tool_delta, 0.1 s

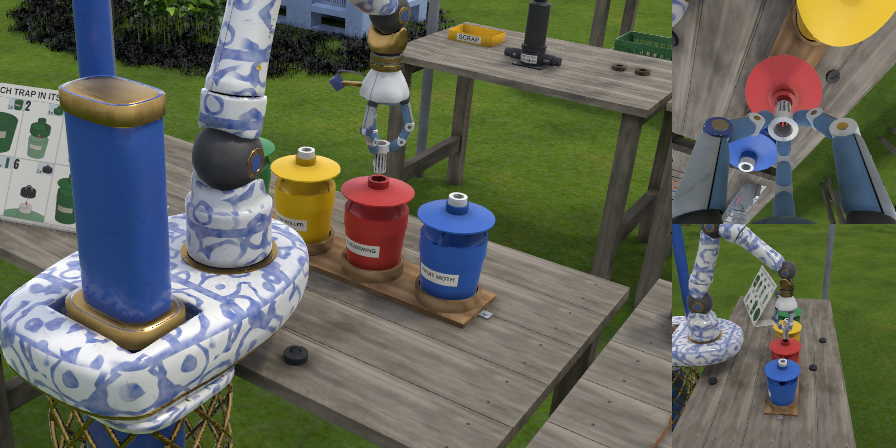R 111 593 1555, 0 100 0, 59 0 81, 27, tips 0 -22 145, 18 10 146, -18 10 145. Base. Camera 875, 2 44 90, 100 -4 0

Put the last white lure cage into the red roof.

R499500508500500500485t500520490i475486484m524486485 B500500500
